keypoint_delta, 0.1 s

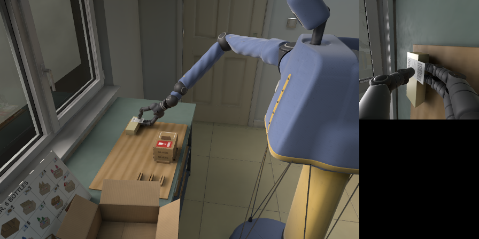R -243 1003 1656, -77 62 14, 61 78 -10, 20, tips 0 -22 177, 15 20 178, -15 20 178. Base. Camera 1060, 0 52 86, 100 -1 0

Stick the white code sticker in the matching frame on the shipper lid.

R500500500506508498494492500t500504500i500495500m500496500 B500500500
